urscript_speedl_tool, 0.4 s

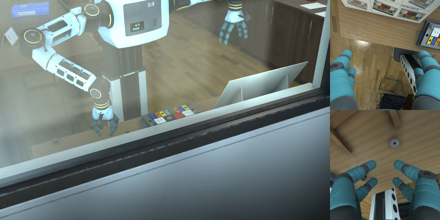R -271 874 1334, -2 98 19, -100 -2 3, 30, tips 19 -23 131, 19 23 131, -19 23 131, -19 -23 131. L 302 628 1722, 0 100 0, -81 0 -59, 112, tips 19 66 131, 19 -66 131, -19 -66 131, -19 66 131. Base. Camera 966, -1 51 86, 100 3 0

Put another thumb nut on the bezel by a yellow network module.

speedl(in_tool([0.037, 0.042, 0.103, -0.01, -0.04, -0.34]), a=5) # right
rq_move(187) # right
set_thumb([0.000, 0.000, 0.000]) # right
set_index([0.000, 0.000, 0.000]) # right
set_middle([0.000, 0.000, 0.000]) # right
set_ring([0.000, 0.000, 0.000]) # right
speedl(in_tool([0.001, 0.001, 0.000, 0.00, 0.00, 0.00]), a=5) # left
rq_move(0) # left
set_thumb([0.000, 0.000, 0.000]) # left
set_index([0.000, 0.000, 0.000]) # left
set_middle([0.000, 0.000, 0.000]) # left
set_ring([0.000, 0.000, 0.000]) # left
set_base([0.000, 0.000, 0.000])
